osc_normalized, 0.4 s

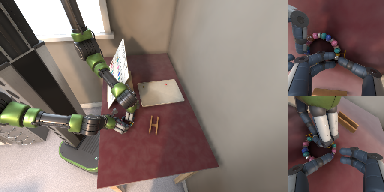R 421 4 24, 67 37 -64, 70 -60 38, 17, tips 0 -17 129, 12 17 131, -12 16 131. L 422 80 2, -1 -14 -99, -2 99 -14, 4, tips 0 13 129, 12 -10 131, -12 -7 130. Base. Camera 625 -303 732, -20 61 -77, 94 35 2

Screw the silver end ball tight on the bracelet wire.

[0.000, 0.000, 0.000, 0.000, 0.000, 0.000, 0.73, 0.000, 0.000, 0.000, 0.000, 0.000, 0.000, 0.000, 0.000, 0.000, 0.000, 0.000, 0.000, 0.000, 0.000, 0.000, 1.00, 0.000, -0.024, -0.018, 0.000, 0.022, -0.010, 0.000, 0.017, -0.011, 0.000, 0.000, 0.000]
